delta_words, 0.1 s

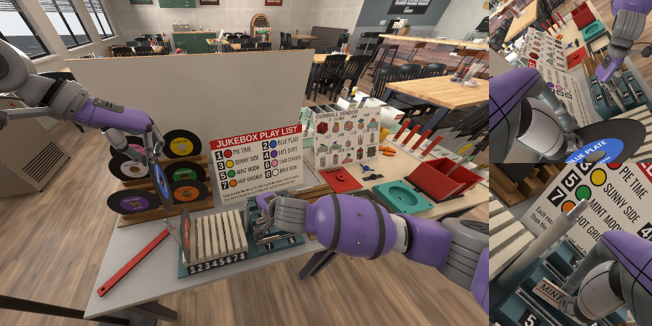R 76 517 294, 13 99 7, -37 -2 93, 0, tips 15 39 124, 21 52 126, 4 52 124, -13 51 121. L -210 236 270, 4 100 2, -91 4 -42, 0, tips 15 -39 124, 20 -51 126, 4 -52 124, -13 -51 121. Base. Head 6 42. Camera 640, 0 67 74, 100 0 0

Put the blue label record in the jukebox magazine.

R left 1 down 20 tipaway 0t500515494i499490496m500498499r500498499 L right 35 down 15 near 23 cw 14 tipright 1t501485494i500505498m500501500r501502499 E500500
